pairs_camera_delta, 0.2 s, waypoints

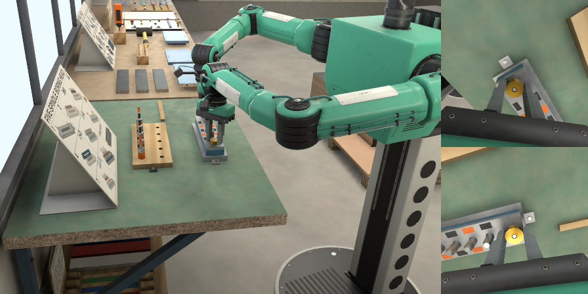R -58 -122 1567, -3 89 46, -11 -46 88, 29. L -19 -25 1378, -4 89 45, -85 -27 45, 29. Base. Camera 675, 4 -89 -46

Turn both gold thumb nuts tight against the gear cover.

R: position x=-1 y=-1 z=+0 rotation rx=-0.6 ry=+24.2 rz=+12.7 grip=-7 | L: position x=-1 y=+0 z=+0 rotation rx=-1.0 ry=+24.1 rz=+12.2 grip=-7 | base forward=+0 left=+0 turn_left=+0.0
